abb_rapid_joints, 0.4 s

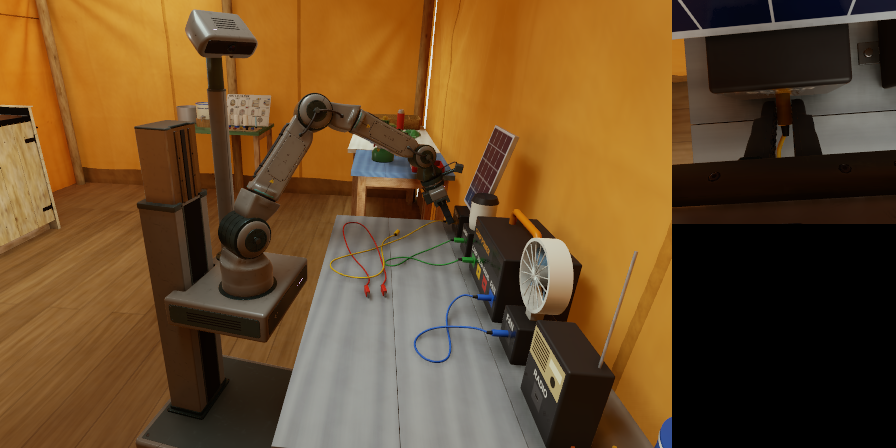R joints -57 31 -31 90 7 36 20, 606 328 50, 47 8 -88, 16 -99 0, 13. Torso joints 332. Base. Camera 549 -933 511, -22 90 -37, 97 25 2
MoveAbsJ [-56.6,31.2,-30.6,90.1,6.9,36.0,19.8], vmax, fine, tool0;
g_MoveTo 12.9;
Set_torso [332.0];
Set_base [0.0,0.0,0.0];

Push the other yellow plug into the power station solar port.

MoveAbsJ [-56.6,31.2,-30.7,90.0,6.8,36.1,19.9], vmax, fine, tool0;
g_MoveTo 25.1;
Set_base [-0.2,0.0,0.0];
